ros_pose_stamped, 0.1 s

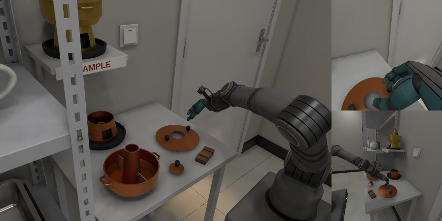R 478 6 924, 46 43 -78, 57 -82 -12, 32, tips 12 17 104, 18 62 106, 4 62 105. Base. Camera -37 712 1427, 58 -65 -49, -71 -70 7
pose: {position: {x: 0.4781, y: 0.0061, z: 0.9237}, orientation: {x: -0.906, y: -0.263, z: -0.296, w: 0.152}}
gripper: {position: 0.0317}
thumb: {thumb_x: 0.0122, thumb_y: 0.0174, thumb_z: 0.1045}
index: {index_x: 0.0177, index_y: 0.0618, index_z: 0.1057}
middle: {middle_x: 0.0036, middle_y: 0.0617, middle_z: 0.1053}
base: {forward: 0.0000, left: 0.0000, turn_left: 0.000}

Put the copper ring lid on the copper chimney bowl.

pose: {position: {x: 0.4813, y: -0.0195, z: 0.9140}, orientation: {x: -0.920, y: -0.168, z: -0.327, w: 0.132}}
gripper: {position: 0.0319}
thumb: {thumb_x: 0.0123, thumb_y: 0.0175, thumb_z: 0.1045}
middle: {middle_x: 0.0038, middle_y: 0.0612, middle_z: 0.1053}
base: {forward: -0.0002, left: -0.0002, turn_left: 0.000}
